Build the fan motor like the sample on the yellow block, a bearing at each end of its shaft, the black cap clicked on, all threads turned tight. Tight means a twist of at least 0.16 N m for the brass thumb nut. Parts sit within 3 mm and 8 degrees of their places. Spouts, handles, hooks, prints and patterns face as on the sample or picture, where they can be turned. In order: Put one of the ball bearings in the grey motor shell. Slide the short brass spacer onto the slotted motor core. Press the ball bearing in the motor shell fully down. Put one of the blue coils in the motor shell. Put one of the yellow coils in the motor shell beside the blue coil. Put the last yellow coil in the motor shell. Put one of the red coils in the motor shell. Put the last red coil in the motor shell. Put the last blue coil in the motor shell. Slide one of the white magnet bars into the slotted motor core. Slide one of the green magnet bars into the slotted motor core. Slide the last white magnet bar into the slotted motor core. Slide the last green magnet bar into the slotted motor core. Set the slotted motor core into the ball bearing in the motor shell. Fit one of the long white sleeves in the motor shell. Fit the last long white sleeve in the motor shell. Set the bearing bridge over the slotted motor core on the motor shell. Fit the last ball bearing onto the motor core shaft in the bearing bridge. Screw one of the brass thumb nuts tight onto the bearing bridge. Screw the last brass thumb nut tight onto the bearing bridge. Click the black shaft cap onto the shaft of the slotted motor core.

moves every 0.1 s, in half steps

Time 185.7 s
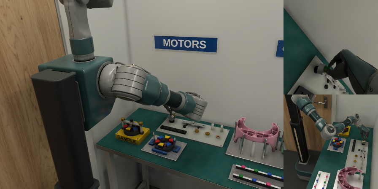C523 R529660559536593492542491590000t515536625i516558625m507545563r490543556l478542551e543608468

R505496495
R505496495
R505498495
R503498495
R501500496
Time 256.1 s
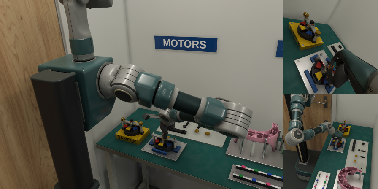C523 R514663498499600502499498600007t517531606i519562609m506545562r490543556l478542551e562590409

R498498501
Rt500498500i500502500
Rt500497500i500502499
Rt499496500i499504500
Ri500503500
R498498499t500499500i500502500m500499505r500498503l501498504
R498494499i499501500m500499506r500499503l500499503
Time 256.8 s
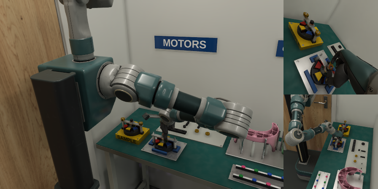C523 R514662498499600503498497600015t517526607i518567608m506544563r490543557l478541551e562589409

R498488499t501501500m500501507r500498506l501498506
R498486501m500500506
R498490501m500500506l500500502
R498494499m500499504r500500502l500500502
Ri500500499r500500502
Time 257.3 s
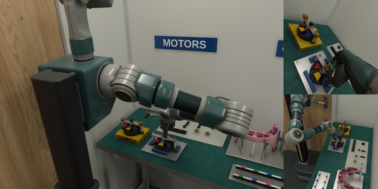C523 R515660498499600503499497600014t517527607i517567608m506544573r490541563l478540557e562588408

Rr500500502
Rr500500502l501500502
Rt500502500i500498500r500499502
R496500501t500505500i500495500
hold
Ri501495500
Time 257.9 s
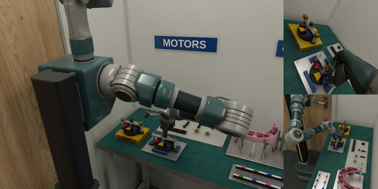C523 R514660498499600503499497600007t517531607i518563608m506543574r490540566l479539560e562588408

Rt500502500i501495500
hold
Rt500502500i500498500
Rt500503500
Rt500502499i500497499
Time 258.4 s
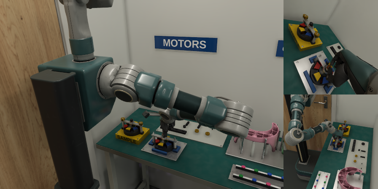C523 R514660498499600503499497600002t517534607i518559608m506543574r490540566l479539560e562588408

Rt500499500i500499500
Rt500501499i500497499
Rt500501500i500501500
R498500499t500501500
Ri500502501
R498502499
R496506499
R496512499
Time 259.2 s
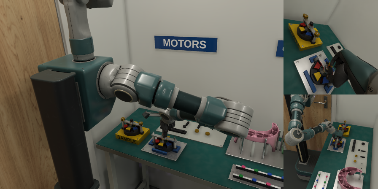C523 R514661498499600503498497600001t517535606i519559608m506543574r490540566l479539560e562589408

R498514499
R499520498
R499526498
R499530498t500499502
R499532498i499501502
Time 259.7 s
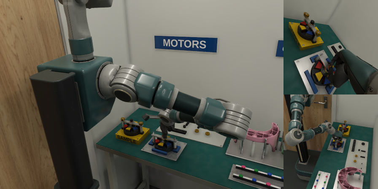C523 R514664498499600503498497600000t517536604i519558606m506543574r490540566l479539560e562590409

R499532498t501499503
R499534498t501500502i499500502
R501542498t501504500i500497500m500500498r500501498l500500498
R501542498t502508498i501493498m500500497r500500497
Rt502512497i502489496m500500497l501500497
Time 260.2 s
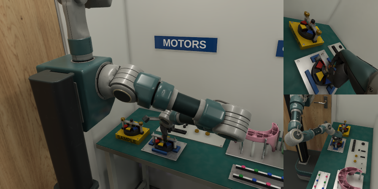C523 R514665498499600505498495600000t517537601i519557603m506544572r490540564l479540558e561591409

Rt503514496i502487496m500500497r500500497
Rt503515496i502486496m500500497r500500497l501501498
R499528498t503515495i502486495m500500497l500500498
R499516498m500500497r500500497l500500498
R499502498t502514495i501487495m500500497l500500498
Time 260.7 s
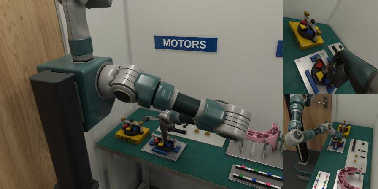C523 R514665498499600504498496600000t517537602i520557604m506544568r490540561l479540555e561591409

R499486498t502513496i501489496m500500497r500501497l500501498
R500484500t502511496i501491496m500500497r500501497l500501498
Rt501507497i500494496m500500497l500501498
R498490501t501502498i500498498m500500497r500501497l500501498
Rt500497500i499503500m500501498l500501498
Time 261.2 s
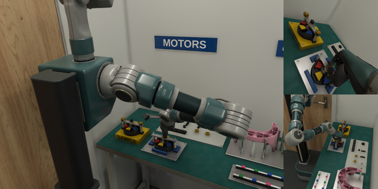C523 R514663498499600503498497600000t517538606i519556607m506544563r490541557l478541552e562590408

Rm500501501r500501500l500500501
R498500499t500500501i500501501m500500501r500500501l500500501
R498504499m500499502r500499502
R498502499t500497500i500503500m500499504r500500503l501498502
R498498499t500494500i499505500m500499505r500499502l501498503
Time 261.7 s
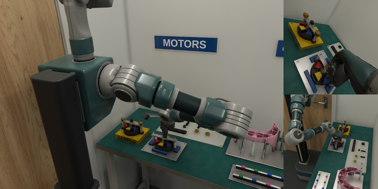C523 R514662498499600503499497600000t517536606i519558607m507543565r490541558l478541552e562590408

R512488505t499487500i498511500m500500506r500501504l500500503
R532478512t499489500i498511500m500500506r500500504l500500503
R562480523t500492500m500500505r500500503l500500503
R585486531
R600492536m500500502r500500502l500500502
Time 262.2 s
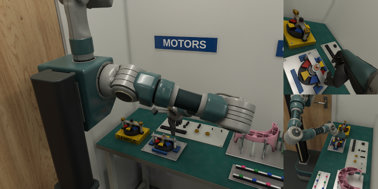C523 R527659503499600502498498600019t517523606i517571607m506543573r490541563l478540557e563584408

R603494537498500501500
R603498537498500499500r500500502
R601502539r500500502l501500501
R599518538
R596534535r500499501
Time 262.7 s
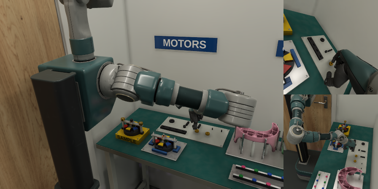C523 R555660513499600501498499600020t517522606i517571607m506543574r490541565l479540559e565582412

R584548530498500499500l500499501e501522543
R571552525e500524546
R555544521
R541536516
R523520508
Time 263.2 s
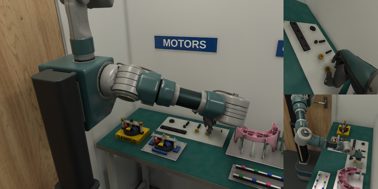C523 R573673520499600499498501600020t517522606i517571607m506543574r491540566l479539560e564589423

hold
R498498499
hold
R498500499
R496508499
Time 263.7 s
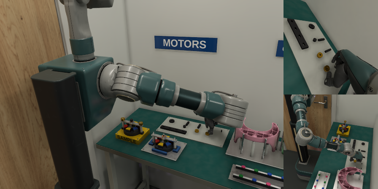C523 R574674520500600499498501600020t517522606i517571607m506543574r491540566l479539560e564589423

R493516498
R493522498
R496524499
R496518501
R496512501
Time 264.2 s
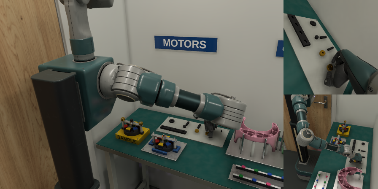C523 R574679520500600499498501600020t517522606i517571607m506543574r491540566l479539560e563592425

R498506499
R497504497
R498500499
hold
hold
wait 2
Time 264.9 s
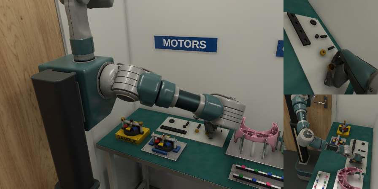C523 R574680520500600499498501600020t517522606i517571607m506543574r491540566l479539560e563593425

hold
R496498499
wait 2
Rt499501500i500499500
Rt500504500i501496500
hold
Rt500504500i500496500
Ri500496500
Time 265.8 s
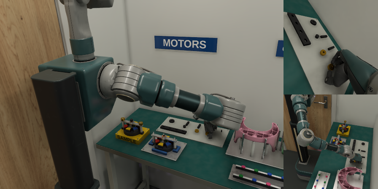C523 R574680520500600499498501600013t517527606i517567607m506543574r491540566l479539560e563593425

Ri500496500
Rt500502500i500496500
Rt501503500i501496500
Rt500499500i500499500
Rt500501499i500498499m500500499r500501499l500500499
